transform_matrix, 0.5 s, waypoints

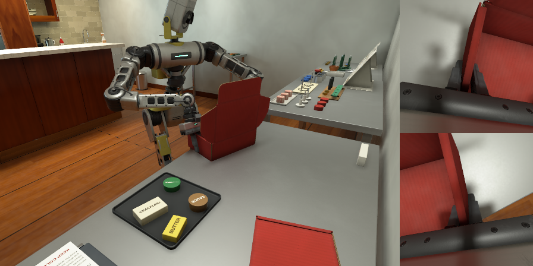R 488 -137 820, 36 3 -93, 6 -100 0, 9. L 483 105 832, 38 0 -93, 6 -100 2, 17. Base. Camera 1248 -604 1301, -77 48 -42, 53 85 -1
right matrix: 0.931 0.062 0.359 0.488 0.057 -0.998 0.025 -0.137 0.360 -0.003 -0.933 0.820; gripper: 0.009
left matrix: 0.924 0.064 0.378 0.483 0.068 -0.998 0.001 0.105 0.377 0.024 -0.926 0.832; gripper: 0.017
base: 0.000 0.000 0.000

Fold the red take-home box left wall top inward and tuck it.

right matrix: 0.925 0.068 0.373 0.488 0.061 -0.998 0.031 -0.137 0.374 -0.006 -0.927 0.818; gripper: 0.000
left matrix: 0.925 0.062 0.375 0.484 0.059 -0.998 0.020 0.108 0.375 0.003 -0.927 0.833; gripper: 0.005
